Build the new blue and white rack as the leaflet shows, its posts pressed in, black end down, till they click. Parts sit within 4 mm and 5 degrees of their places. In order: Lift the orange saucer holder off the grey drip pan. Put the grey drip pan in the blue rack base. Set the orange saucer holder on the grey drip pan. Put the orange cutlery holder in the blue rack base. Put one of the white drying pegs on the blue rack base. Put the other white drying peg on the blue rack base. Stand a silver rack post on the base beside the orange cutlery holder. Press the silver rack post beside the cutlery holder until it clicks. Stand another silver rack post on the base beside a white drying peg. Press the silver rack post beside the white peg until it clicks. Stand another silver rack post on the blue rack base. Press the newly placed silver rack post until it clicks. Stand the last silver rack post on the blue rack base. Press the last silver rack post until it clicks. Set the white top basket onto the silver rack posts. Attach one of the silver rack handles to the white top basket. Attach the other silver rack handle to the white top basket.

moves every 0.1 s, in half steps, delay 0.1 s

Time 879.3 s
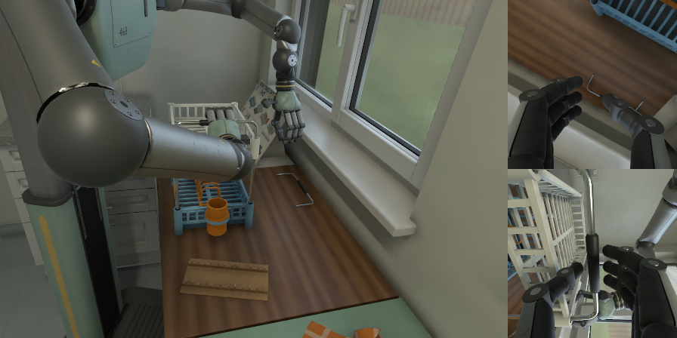C528 R484581457477506597497400505027t500478645i523523646m500523646r477523646e463535329 L535604498511598481443522579026t500523645i523479646m500479647r477479647e490514572

Rr500499500
R497498499m500499500
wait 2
R497498499491498500500
R496496500484498499500t500503499i500499500m500499500r500499500
R498496501487500500500t500506499i500495500m500496500r500495500
Rt500506500
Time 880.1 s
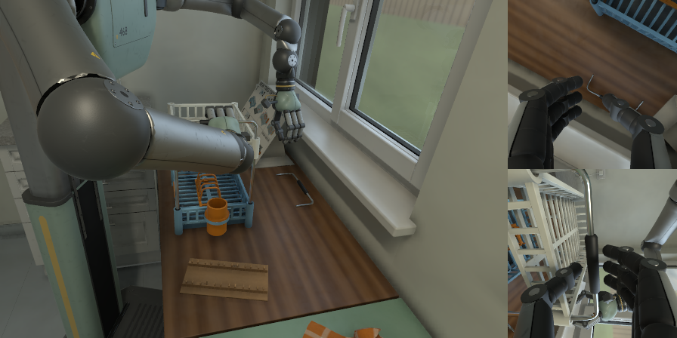C528 R484581457476513596497401512026t500478645i523522646m500522646r477522646e464532328 L535604498511598481443522579026t500523645i523479646m500479647r477479647e490514572

R497498499i500495500m500496500
Rt500504500i500495500m500496500r500495500
Rt500505500i500495500m500496500r500495500
Rt500505500i500495500m500496500
Rt500505500i500500499m500496500r500501500
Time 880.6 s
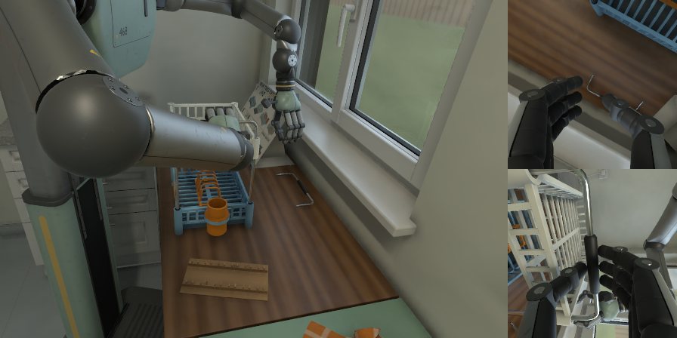C528 R484581457476514596497401514014t500484645i523516647m500516646r477516647e464532328 L535604498511598481443522579026t500523645i523479646m500479647r477479647e490514572

Rt500499500i500501500m500498500r500501500
Rt500503498i500497499r500497499
Rt500506497i500494499m500497499r500495499
Rt500509496i500494498m500496498r500494498
Rm500495498
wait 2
R498500496507500501500
R501502493514500502500
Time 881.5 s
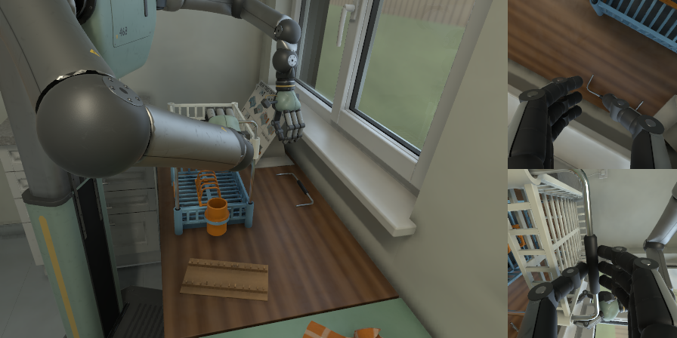C528 R484581457476514596497401513011t500486644i523515646m500515646r477515646e464532328 L535604498511598481443522579026t500523645i523479646m500479647r477479647e490514572

R502502490518500504500
R500502491516500505500t500506498i500496499m500497499r500497499
Rt500502500i500499500m500499500r500499500
Rt500499500i500501500m500501500r500501500
hold
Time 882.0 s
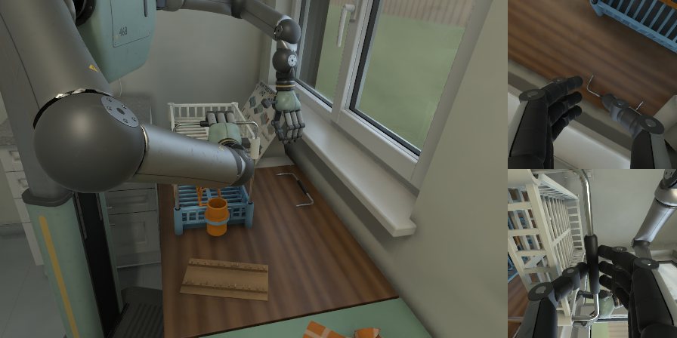C528 R485581455476501597500400501011t500486644i523515647m500515647r477515647e462536329 L535604498511598481443522579026t500523645i523479646m500479647r477479647e490514572

Rt500499500i500501500m500501500r500501500
Rt500499500i500501500m500501500r500501500
Rt500496500i500503500m500503500r500503500
Rt500492500i500506500m500506500r500506500
Ri500505500m500505500r500505500
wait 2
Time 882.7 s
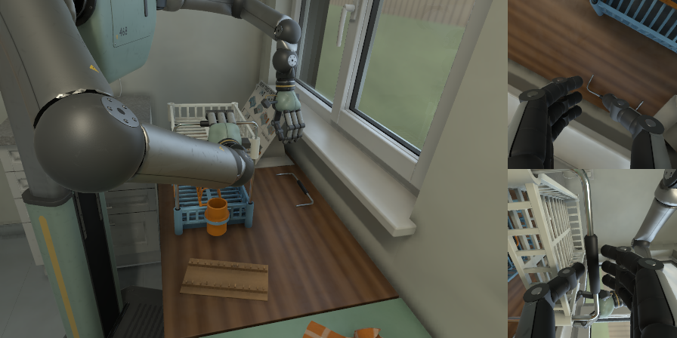C528 R485581456476501597500400501023t500479645i523521647m500521647r477521647e462536329 L535604498511598481443522579026t500523645i523479646m500479647r477479647e490514572

hold
hold
hold
hold
hold
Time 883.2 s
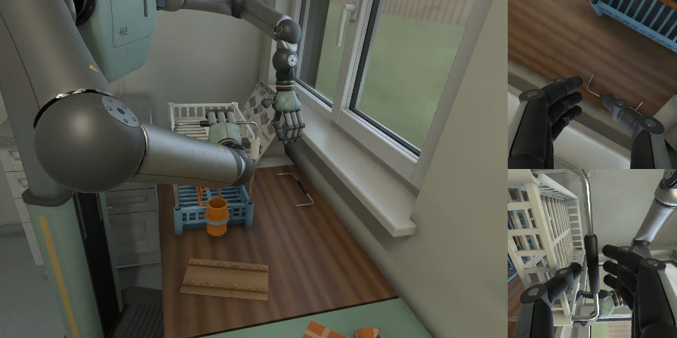C528 R485581456476501597500400501027t500477645i523522647m500522647r477522647e462536329 L535604498511598481443522579026t500523645i523479646m500479647r477479647e490514572

R504498473e497484490 L503526514502488499500
R512498444 L509558529503472496500
R518498425 L505582540503456496500
R516498417 L501590545504444495500
R516496404 L499594546505436497500
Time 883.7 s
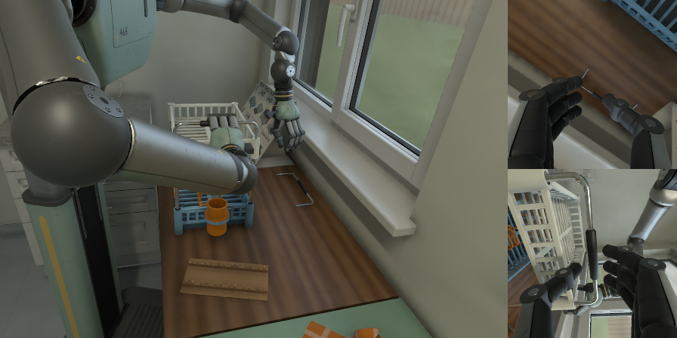C528 R487581446476501597500400501027t500477645i523522647m500522647r477522647e459532325 L537615504516598485429522567026t500523645i523479646m500479647r477479647e488519573

R513496399 L504590543505434497500
R510496407 L518582543503430496500e508538480
R508496428 L532574544498430496500
R505498461 L547564543496432493500
L555562541495434491500
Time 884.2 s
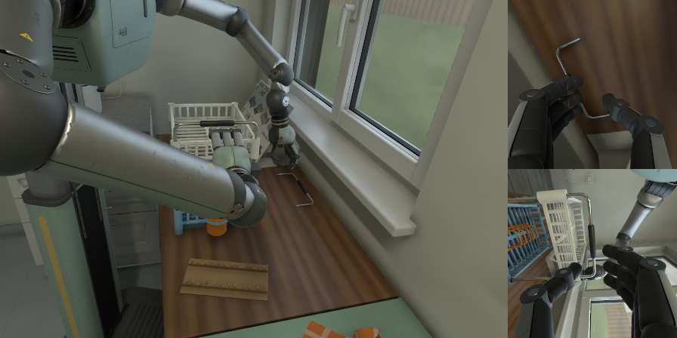C528 R490580421476501597500400501027t500477645i523522647m500522647r477522647e449525317 L541639516522597500403522513026t500523645i523479646m500479647r477479647e488531569

L546558528496452493500
L528554515497472495500
L512530505500486496500
L501508502
hold
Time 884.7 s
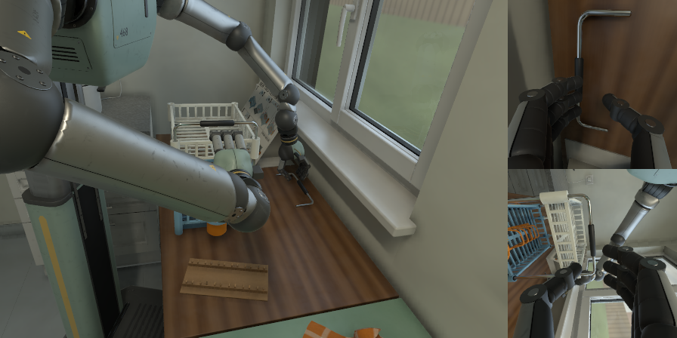C528 R491580420476501597500400501027t500477645i523522647m500522647r477522647e449525317 L551653523526596507407527475026t500523645i523479646m500479647r477479647e490540562

hold
hold
hold
L500498500
R498498501 L501498502
hold
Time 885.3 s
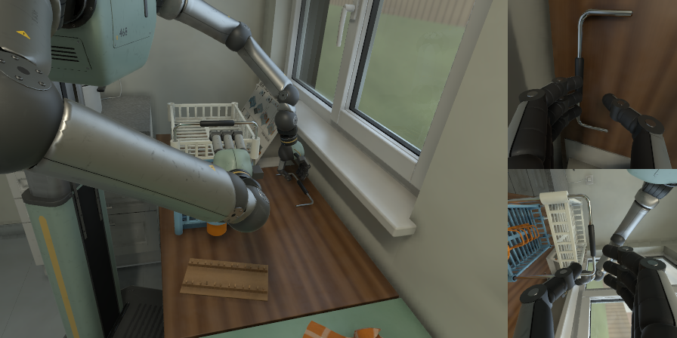C528 R491580420476501597500400501027t500477645i523522647m500522647r477522647e449525317 L551653523526596508407527475026t500523645i523479646m500479647r477479647e490540562

hold
R498500501
hold
L501504502
L510518506498500501500
L515528508499502503500e514510475
L518528509e515508472
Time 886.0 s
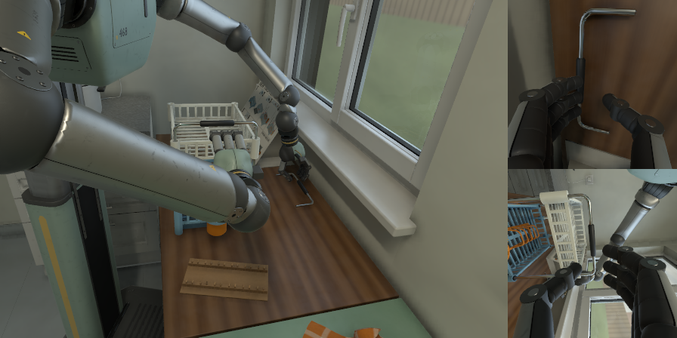C528 R491580420476501597500400501027t500477645i523522647m500522647r477522647e449525317 L553655523526596507407527475026t500523645i523479646m500479647r477479647e490541561

L522526509
L522526509
L522522507
L516518505
L504512503497500504500
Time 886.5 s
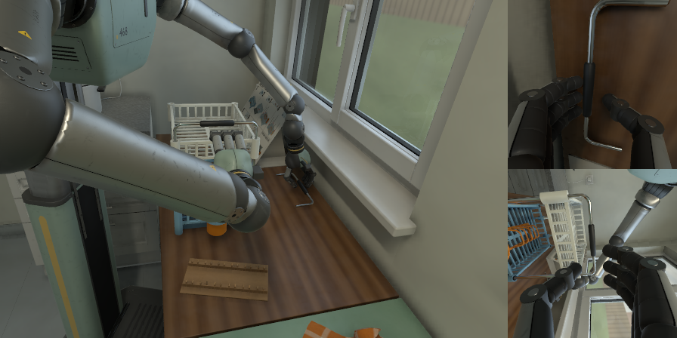C528 R491580420476501597500400501027t500477645i523522647m500522647r477522647e449525317 L559663525525597507407526476026t500523645i523479646m500479647r477479647e493545554

L487506498497500511500
L478504496497500515500
L477504494495500516500
L474504493494500519500
L472504494496500518500t500502501
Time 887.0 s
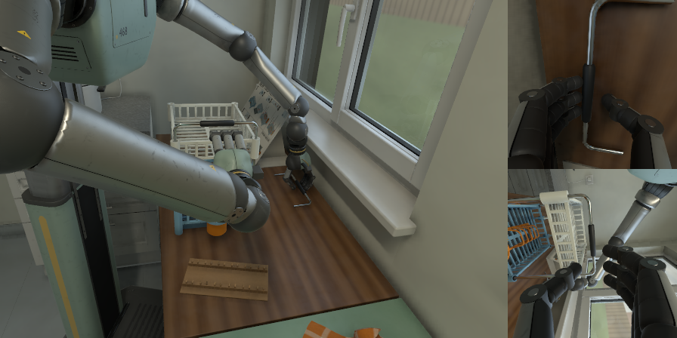C528 R491580420476501597500400501027t500477645i523522647m500522647r477522647e449525317 L557665525516599504405516475025t500521644i523479646m500479647r477479647e495546550

L474504493496500518500
L477506494495500516500t500503501
L480506497498500513500
Lt500504502
L491504500499500503500t500504501
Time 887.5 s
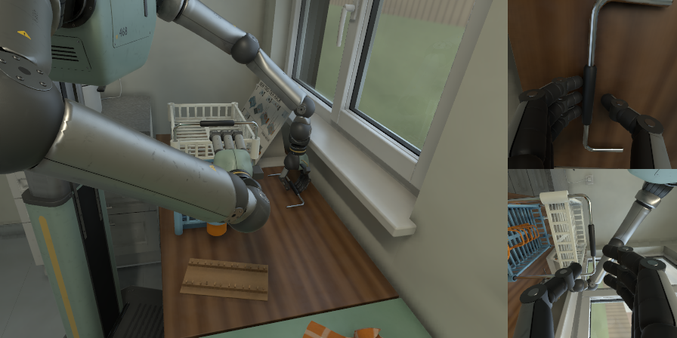C528 R491580420476501597500400501027t500477645i523522647m500522647r477522647e449525317 L551666523501600500403501475026t500521644i523479646m500478647r477479647e497547545

Lt500500501i500501500m500503500r500502500
Lt500496500i500505500m500506500r500505500
Lt500495500
Lt500495500m500506500r500505500
Lt500495500i500505500m500506500r500505500
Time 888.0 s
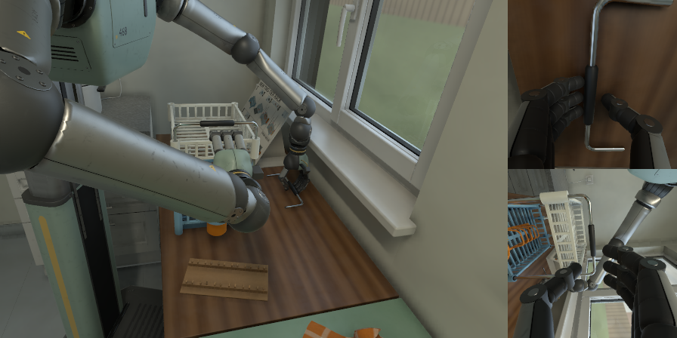C528 R491580420476501597500400501027t500477645i523522647m500522647r477522647e449525317 L551666523500600500403500474022t500521645i523482647m500481647r477482647e497547545

Lt500495500i500505500m500505500r500505500
Lt500495500i500505500m500505500r500505500
Lt500497500i500505500m500505500r500505500
Lt500500499i500500499m500503500r500501500
Lt500494498i500502499m500502499r500502499
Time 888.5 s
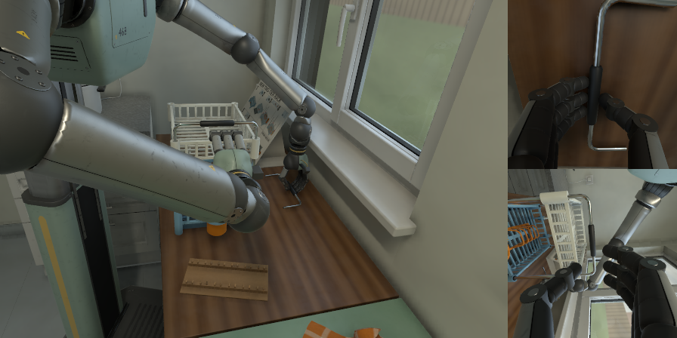C528 R491580420476501597500400501027t500477645i523522647m500522647r477522647e450525317 L551666523499600500403499474013t500518646i523487647m500487647r477487647e497547544

Lt500489496i500504498m500504498r500504498
Lt500485494i500506498m500505498r500505498
Lm500506498r500506498
Li500507498
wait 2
L496478502
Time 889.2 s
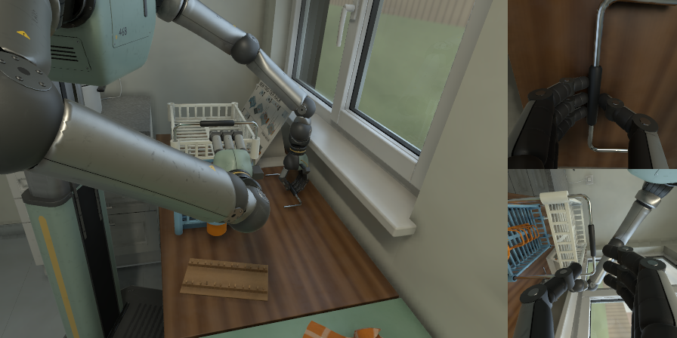C528 R491580420476501597500400501027t500477645i523522647m500522647r477522647e450525317 L551666523500600500403500474011t500516645i523487646m500487647r477488646e497547544

L495450503499502498500
L487424505490510489500
L472410508484518481500
L461402511478522475500
L454398511475524474500
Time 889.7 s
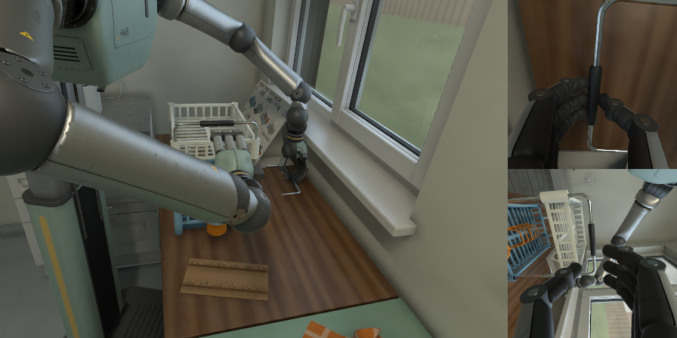C528 R491580420476501597500400501027t500477645i523522647m500522647r477522647e449525317 L548652524506600494402505481011t500516644i523487647m500487647r477487647e491539562

L453398509474526475500
L460396505474526475500
L469394500475528473500
L477394499475528473500
L485396497476528472500
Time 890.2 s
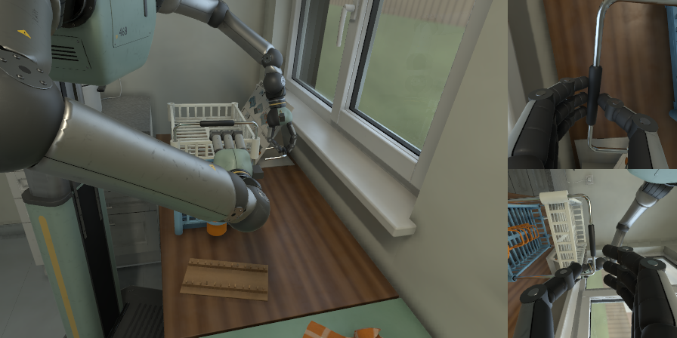C528 R491580420476501597500400501027t500477645i523522647m500522647r477522647e450525317 L538624525525591468404527501011t500516644i523487647m500487647r477487647e466523588

L488396495478528471500
L491400491480528470500
L493402490479530468500
L493402490481530467500
L490404489482530465500
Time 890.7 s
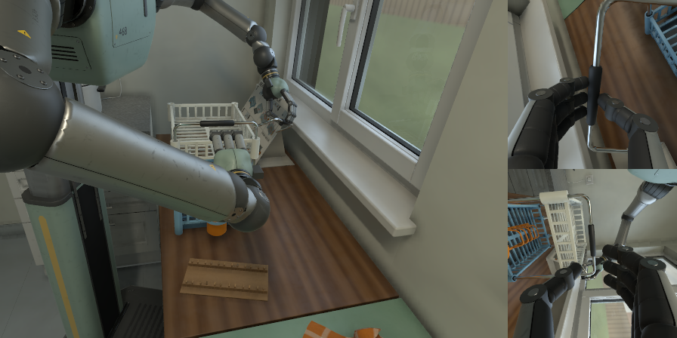C528 R491580420476501597500400501027t500477645i523522647m500522647r477522647e450525317 L535597523536574443417554517011t500516644i523487647m500487647r477487647e448511596

L486404489482530465500t500488495m500507497r500507497
L483406489482528466500
L482414491484524470500
L483428493486520478500
L488458495492510488500
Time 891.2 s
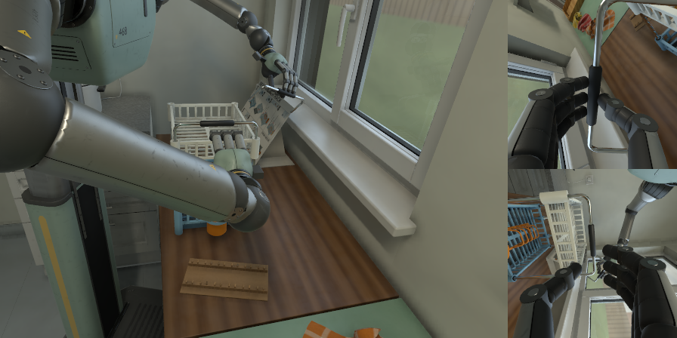C528 R491580420476501597500400501027t500477645i523522647m500522647r477522647e450525317 L532571519538551423444579525011t500516645i523487647m500487647r477488646e436503598

hold
L497498499
hold
hold
hold
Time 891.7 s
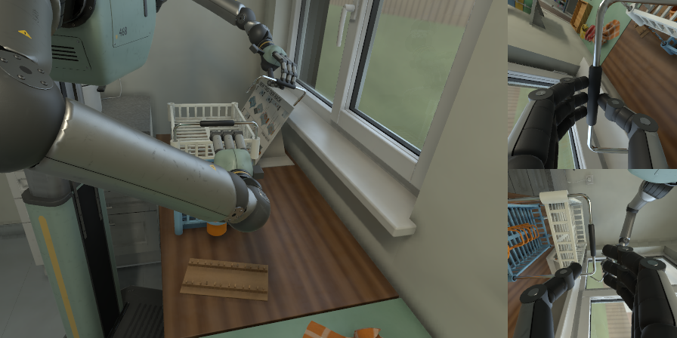C528 R491580420476501597500400501027t500477645i523522647m500522647r477522647e450525317 L531566519537546419449583524011t500516645i523487647m500487647r477488646e434502598

hold
L495498498
hold
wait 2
B496502503
B484505510
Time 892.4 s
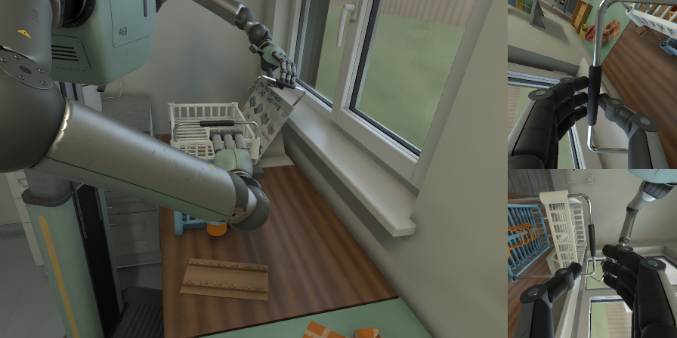C528 R491580420476501597500400501027t500477645i523522647m500522647r477522647e450525317 L530566519537546419449582524011t500516645i523487647m500487647r477488646e434502598

L496498500499502498500 B468509520
B456511528
B452513531
B457512527
B470508519
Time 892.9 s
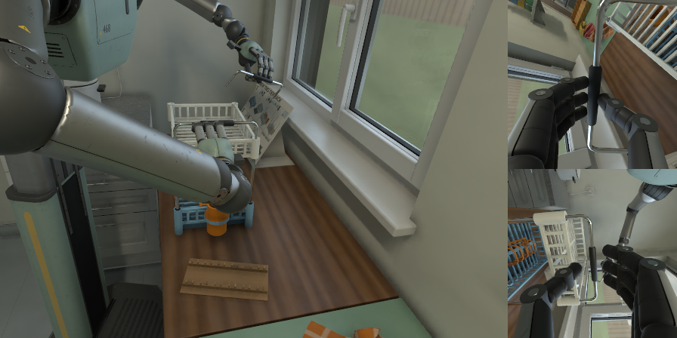C528 R476580434468501595500400501027t500477645i523522647m500522647r477522647e443525327 L508566535543546422448583520011t500516645i523487647m500487647r477488646e405501607

B486503509
hold
hold
hold
hold
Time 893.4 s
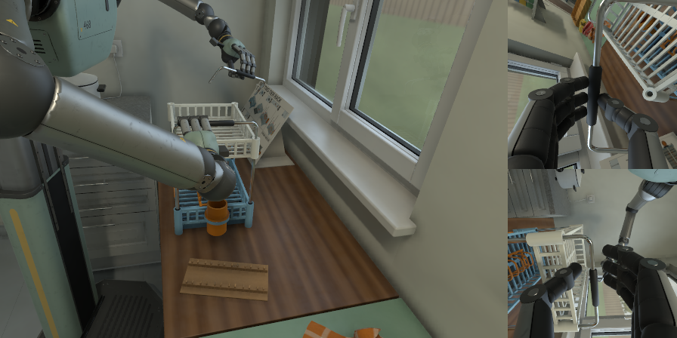C528 R471581439465501594500400501027t500477645i523522647m500522647r477522647e440525332 L499566540545546424447583518011t500516645i523487647m500487647r477488646e394503610

hold
hold
hold
hold
hold
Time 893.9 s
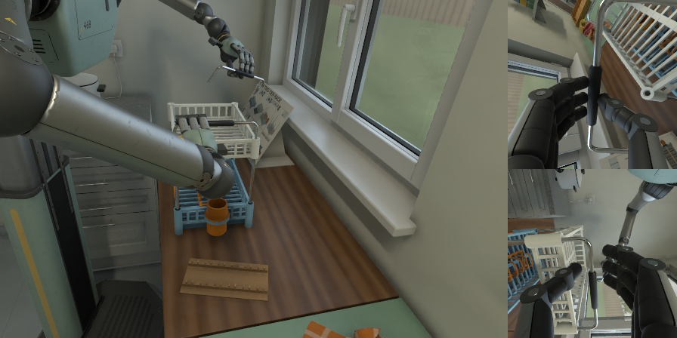C528 R469580440465502594500400501027t500477645i523522647m500522647r477522647e440525332 L497566542545546424447583518011t500516645i523487647m500487647r477488646e393502610

L476500492496506493500t500489496i500508497
L446500487493512483500
L430500487490516476500
L426498484488522472500
L429496485487526471500
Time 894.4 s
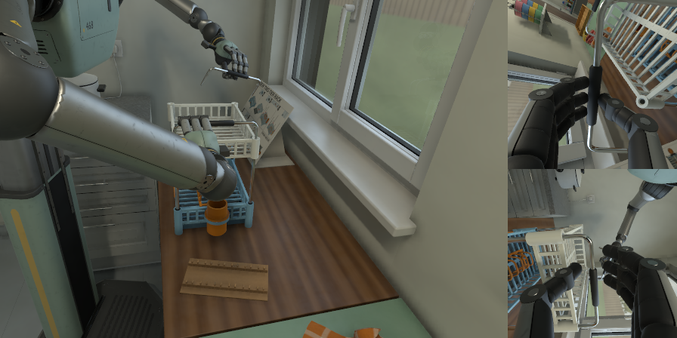C528 R470580439465501594500400501027t500477645i523522647m500522647r477522647e440525332 L490566539544538418457589518011t500516645i523488647m500488646r477488646e389499609

L432494486486526469500
L429494485486524469500
L429494485486522473500
L439504487486520478500
L453516488486516482500
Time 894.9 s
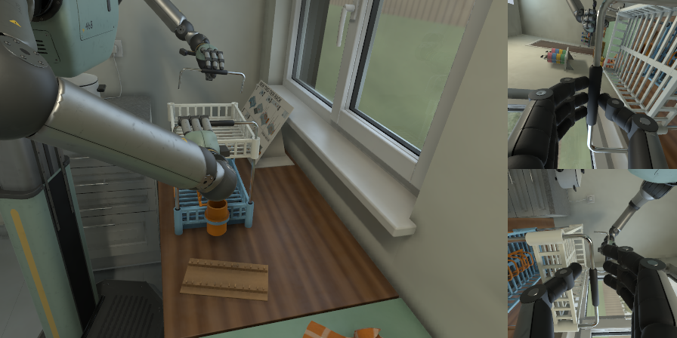C528 R470580439465501594500400501027t500477645i523522647m500522647r477522647e440525332 L471564535532516407486598512011t500516645i523488647m500488646r477488646e386497609

L473534491489510488500
L489544497494506492500
L496532497
hold
hold
